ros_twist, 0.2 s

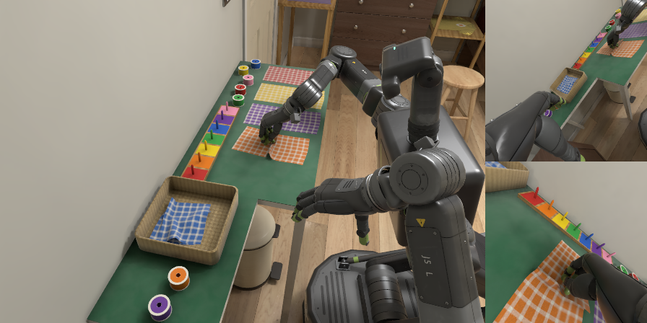R 441 -257 835, -2 1 -100, 98 -18 -2, 0, tips 16 60 119, 20 64 125, 5 42 121, -12 52 121, -28 53 109. L 321 286 1084, 0 0 -100, -86 52 0, 96, tips 15 12 123, 21 -106 124, 4 -106 125, -13 -107 122, -28 -104 102. Base. Camera 446 702 1598, 7 -74 -67, -100 -9 -1

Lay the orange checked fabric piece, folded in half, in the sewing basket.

right_twist: {linear: {x: -0.007, y: -0.002, z: 0.040}, angular: {x: 0.00, y: 0.00, z: 0.00}}
right_gripper: {position: 0.000}
right_thumb: {thumb_x: -0.008, thumb_y: -0.055, thumb_z: 0.041}
right_index: {index_x: 0.001, index_y: 0.030, index_z: 0.014}
right_middle: {middle_x: -0.004, middle_y: 0.036, middle_z: 0.016}
right_ring: {ring_x: 0.000, ring_y: 0.021, ring_z: 0.003}
right_little: {little_x: -0.003, little_y: 0.020, little_z: 0.003}
left_twist: {linear: {x: 0.000, y: 0.000, z: 0.000}, angular: {x: 0.00, y: 0.00, z: 0.00}}
left_gripper: {position: 0.096}
left_thumb: {thumb_x: 0.000, thumb_y: 0.000, thumb_z: 0.000}
left_index: {index_x: 0.000, index_y: 0.000, index_z: 0.000}
left_middle: {middle_x: 0.000, middle_y: 0.000, middle_z: 0.000}
left_ring: {ring_x: 0.000, ring_y: 0.000, ring_z: 0.000}
left_little: {little_x: 0.000, little_y: 0.000, little_z: 0.000}
cmd_vel: {linear: {x: 0.000, y: 0.000}, angular: {z: 0.00}}
